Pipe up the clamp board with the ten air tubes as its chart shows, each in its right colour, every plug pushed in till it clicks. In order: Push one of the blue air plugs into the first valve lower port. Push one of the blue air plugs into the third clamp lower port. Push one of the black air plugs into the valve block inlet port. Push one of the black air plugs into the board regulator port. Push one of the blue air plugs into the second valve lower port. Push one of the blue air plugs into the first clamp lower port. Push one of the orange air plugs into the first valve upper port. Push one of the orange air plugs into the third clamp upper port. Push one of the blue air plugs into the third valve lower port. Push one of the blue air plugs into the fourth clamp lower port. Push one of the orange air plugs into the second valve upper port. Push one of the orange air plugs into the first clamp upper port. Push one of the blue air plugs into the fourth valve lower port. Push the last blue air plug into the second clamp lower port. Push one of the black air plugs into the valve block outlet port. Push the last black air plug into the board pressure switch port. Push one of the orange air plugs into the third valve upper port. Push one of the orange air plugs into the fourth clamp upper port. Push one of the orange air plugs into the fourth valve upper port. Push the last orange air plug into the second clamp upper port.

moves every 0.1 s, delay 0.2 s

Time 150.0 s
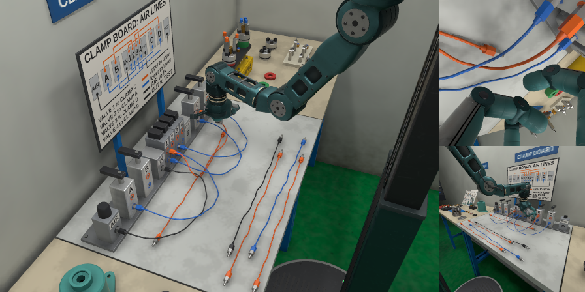C540 R502724556511582557515442580032t500528607i519511636m480511636e548664494

R504522496500491500500
R504534500500493500500
R503541504499496500500
R500539506
R498529505500500501500
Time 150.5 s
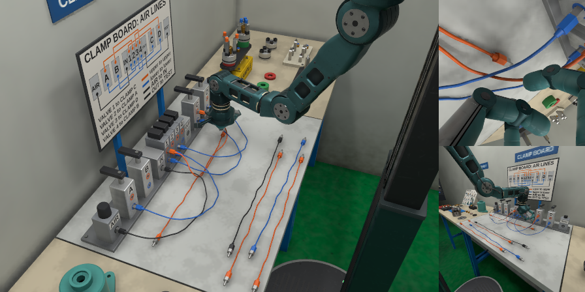C540 R504732555505582557506442582033t500530606i519511636m480511636e550666492

R499518502500501501500
R500509500
R501506499
hold
hold
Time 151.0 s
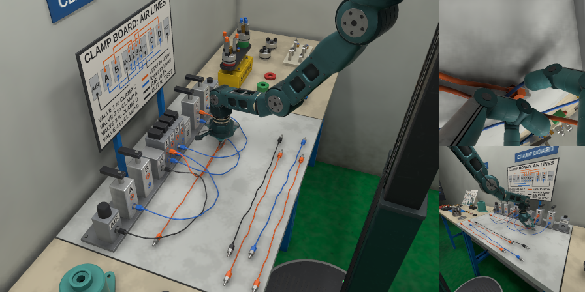C540 R503746557504582557506443582035t500530606i521512637m480511636e546662497

hold
hold
Ri494496502m506496502
hold
Ri489493493m506496502
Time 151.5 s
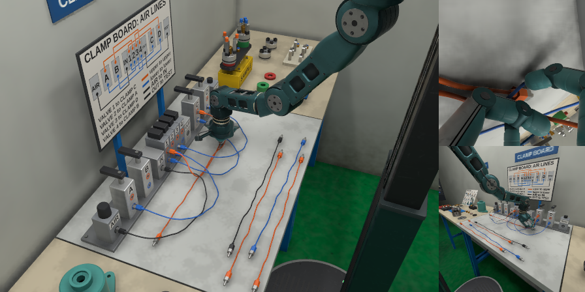C540 R503746557504582557506443582035t500530606i521512637m480511636e546662497

Ri488493492m507496501
Ri488493492m511494492
Ri489494492m511494491
Ri489494491
Rt500500498
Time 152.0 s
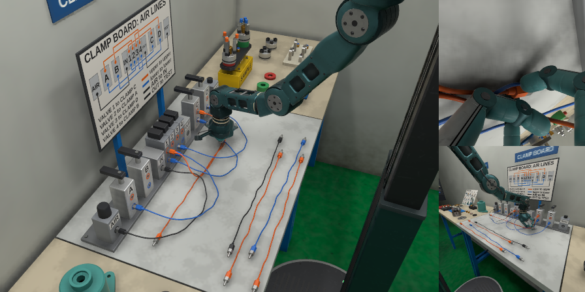C540 R502746557503582558506442581026t500530606i516509636m487508639e546662497

Rt500499497
hold
hold
Rt500500501
R501499494
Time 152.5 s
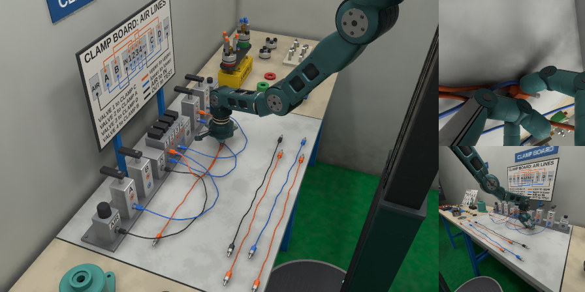C540 R502746557503582557506443582024t500529603i516509635m489506636e546662497

R499495484
R496491472499497501500
R493487462497491502500
R491484460496485502500
R488483465496482503500
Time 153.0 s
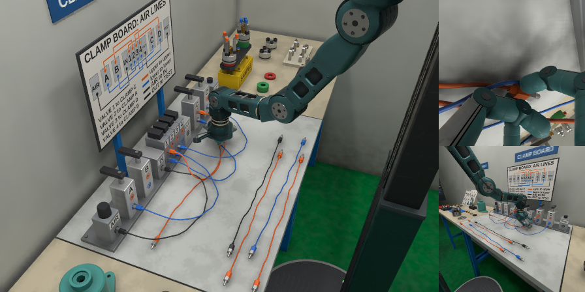C540 R501743550501582557504443582024t500529604i516509635m489506636e549665492

R486485472496482503500
R485486476496482503500
R484486480496481503500
R485486481495481503500
R484486482495482503500
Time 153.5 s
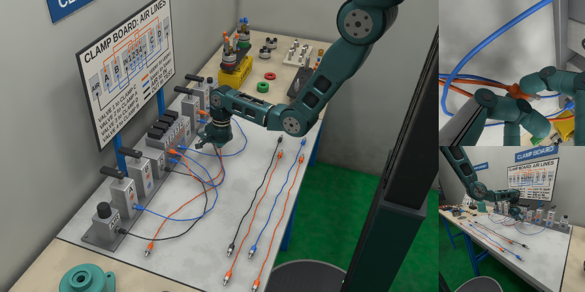C540 R494735533480586547480449584024t500529604i516509635m489506636e555670483

R484486483496482503500
R484487484496482503500
R484488485496482503500
R484489487496482503500
R484490488496482503500
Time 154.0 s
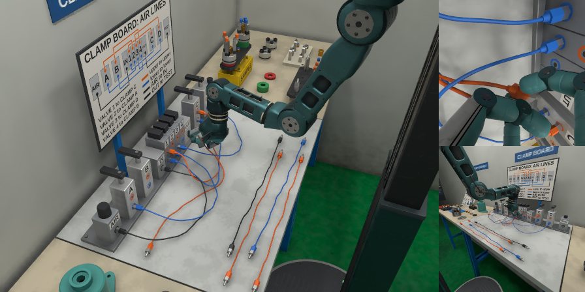C540 R485728523462587530455454577023t500529604i516509635m489507636e554670483

R485492488495482502500
R485493488496481502500
R486496490496481502500
R487498492496482502500
R490501493496484501500
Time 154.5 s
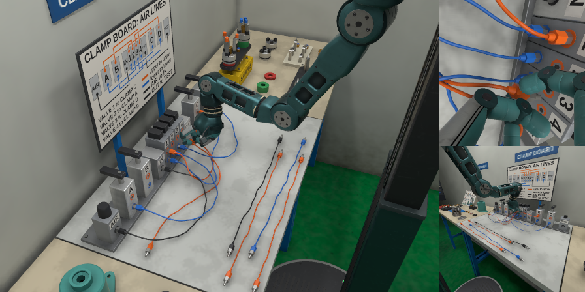C540 R476724517451587508434456561024t500529604i515509635m488507636e549667486

R493503495496487500500
R495505497497491499500
R497507498499495499500
R498507497500498499500
hold
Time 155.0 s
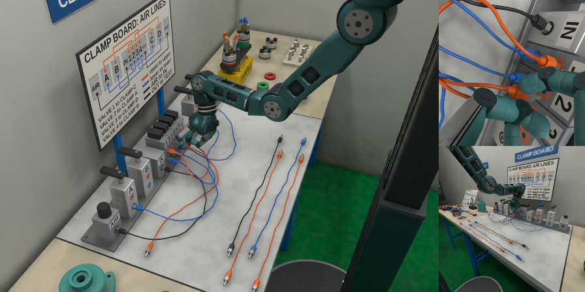C540 R472725514450586490421460547024t500529604i515509635m488507636e542663491

hold
hold
R498499500502498495500
R496499501504496491500
R493498502505495490500
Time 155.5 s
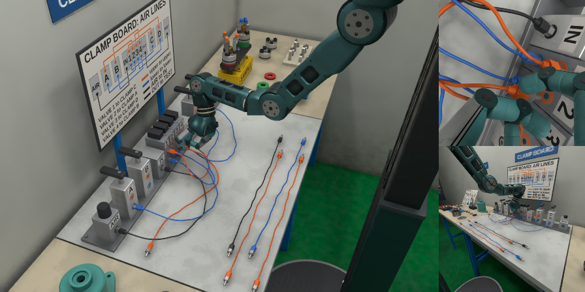C540 R472727513451587489420461546024t500529604i515509635m488507636e541662491

R494499502504496490500
R494499501503497493500
R493499501
R492500502
R491500502
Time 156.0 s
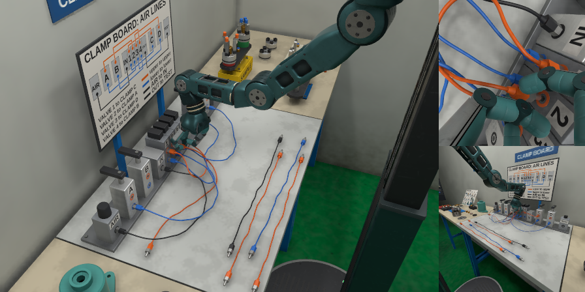C540 R470726515465593491412471538024t500529604i515509634m488507636e531655494

R491500502
R489499503
R487499504
R486499504
R485498504
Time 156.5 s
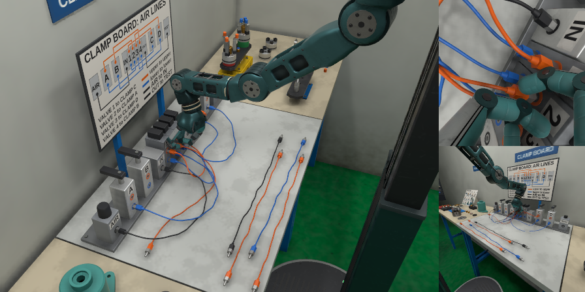C540 R467726516466594491412471538023t500529604i515509634m488507636e526649496

R485497504
R485497504t500500501
R486497504t500501502
R490498503t500501500
R495498501
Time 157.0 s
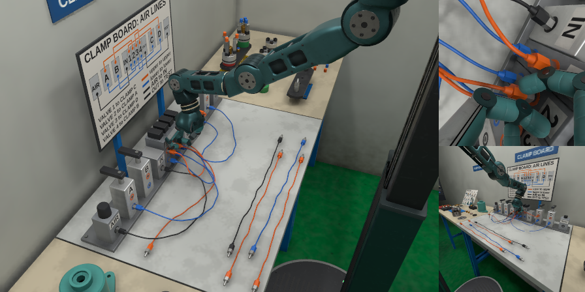C540 R466727517466594491412472539023t500529605i515509634m488507635e522644498

R498498499t500498498
R500498498t500496501
Rt500497500
Rt500500499
Rt500502499
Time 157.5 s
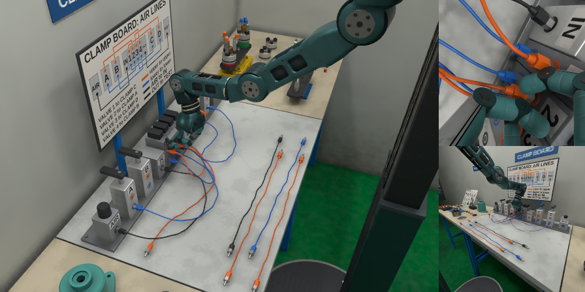C540 R466727516465593492412470538022t500527605i515509634m488507636e526650496

hold
Rt500501499
Ri494497496m505497497
R499500499
Rt500499501
Rt500499501
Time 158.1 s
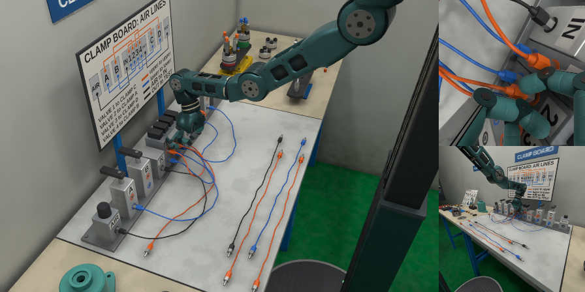C540 R466726516465593492412471538023t500528603i515509634m488507636e526649496

R500500498
R501500498
R504501497
R506501495
R509502494
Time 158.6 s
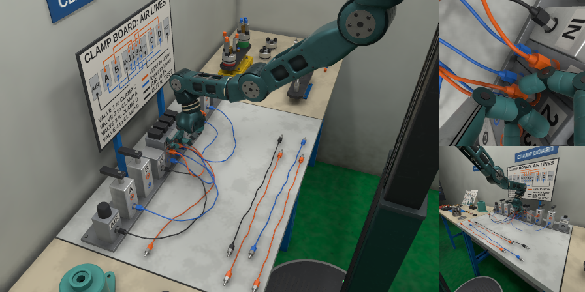C540 R466726516465593492412470538023t500527604i515509634m488507636e526650496

R510502494
hold
hold
hold
hold
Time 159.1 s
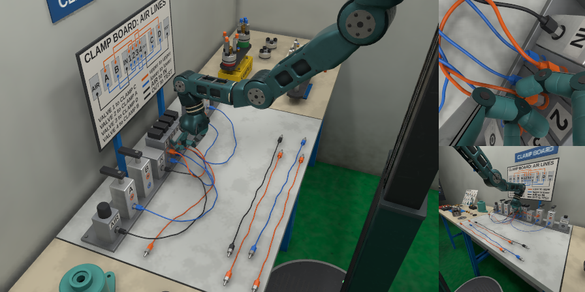C540 R470727514465593492412471537018t500527604i511507632m490506635e530654494

R497501501t500501498
R494500502t500501499
R490500503
R487499504t500501501m502499500
R485499505
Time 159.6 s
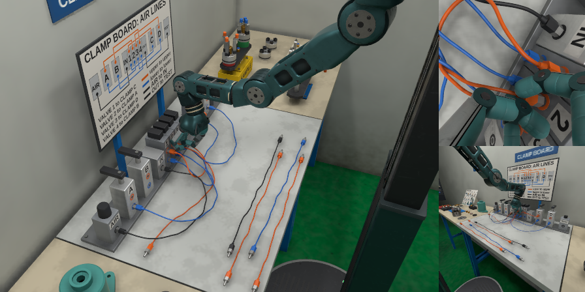C540 R469727515466593492412471538018t500528603i511506632m491505634e529653494

R484499506t500501502
R486499505
hold
Rt500500498
Rt500499498
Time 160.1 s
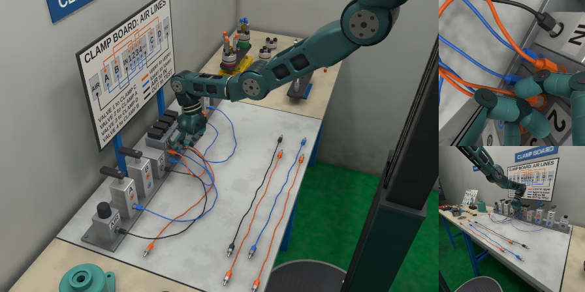C540 R468727515466594491412472538018t500529605i511506631m491505633e525648497

R487499504
R493499502
R499499500
R500499499
Rt500501502
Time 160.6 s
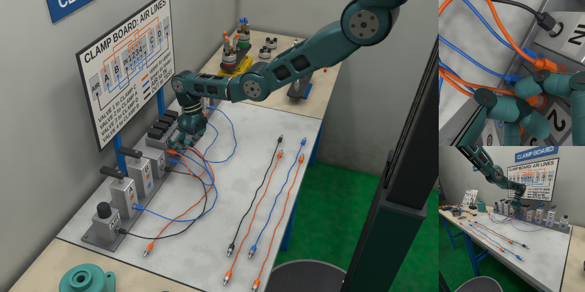C540 R468727515465593492412471538018t500528603i511506631m491505633e526650496

hold
Rt500501503
Rt500490514i498499505m500500503
R499498500501500501500t500463529i503502506m494503503
R500496500501500502500t500453527i510506506m488507502
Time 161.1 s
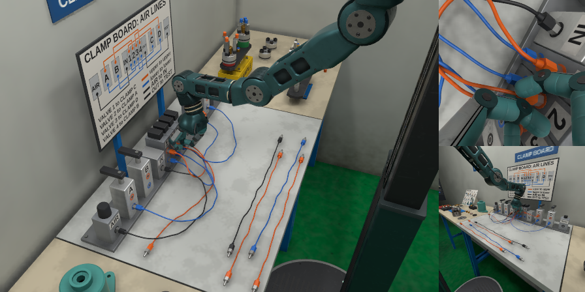C540 R468727515465593492412470538019t500529605i511506632m491505634e528652495

R503490501504500506500i512507503m487507501
R507484501507500510500t500476507m489506500
R509480502508500513500t500482504i502501499
R509479503508500514500t500493501
R506487502505500509500t500501500i498499498m499500499
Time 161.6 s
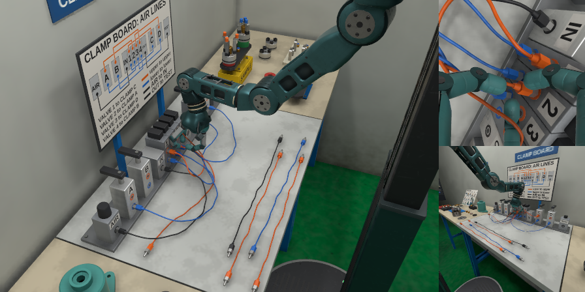C540 R469723516457590496415461536029t500482636i521512638m478513637e536659491

Rm501499499
Ri499499499m502499499
Rm503498500
Rm503498500
R501499500m503498500
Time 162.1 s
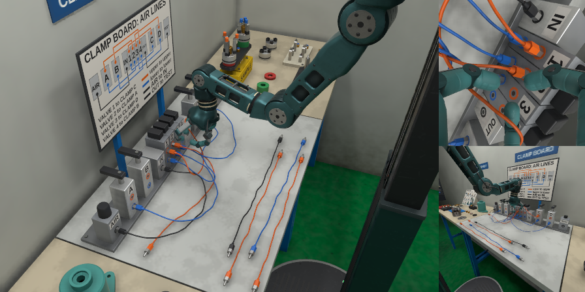C540 R471717516446584503421448532032t500477637i520512636m476514636e545665487

Rm503498500
Rt500491506i494496502m506496502
Rt500485507i504502505m496502505
Ri510506505m490506505
Rt500492503i513508506m487507506
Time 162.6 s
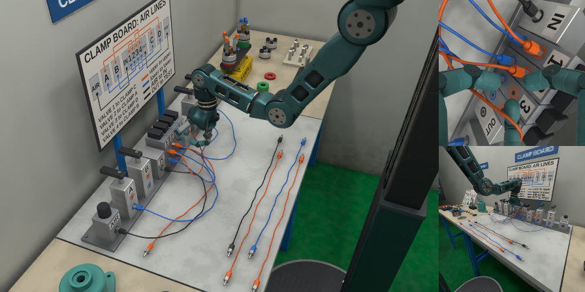C540 R471717517446584503421448532028t500476638i519511637m481511637e545665487

Rt500497502i511506505m490506505
Ri507504504m494504504
Ri506503504m495503504
Ri505503503m495503503
Rt500497502i505503503m495503503
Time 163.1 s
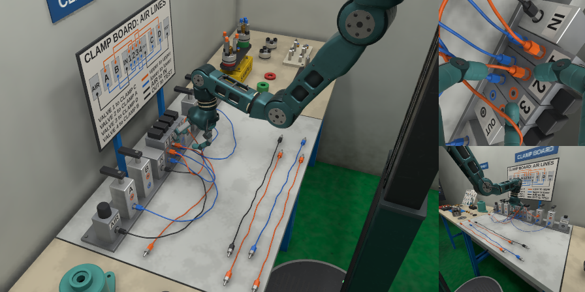C540 R471717516446584503421448532057t500462645i531518645m469518645e545665487

Rt500494504i505503503m495503503
Rt500491506i505503503m495503503
Rt500491505i504503503m495503503
Ri504503502m495503502
R500499500501500501500t500504499i495497498m504498498
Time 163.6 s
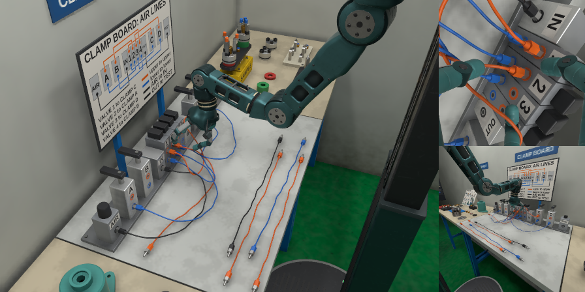C540 R471717516446584503421448532072t500456649i539523650m462522650e545665487

R502497497502498503500t500512491i490494490m510494490
R504495494503495507500t500512490i490494490m511494489
R502495485504490508500t500510488i490494488m511494488
R498496475504485507500t500510492i490494493m510494493
R493496463504481504500t500508495i491495495m510494496
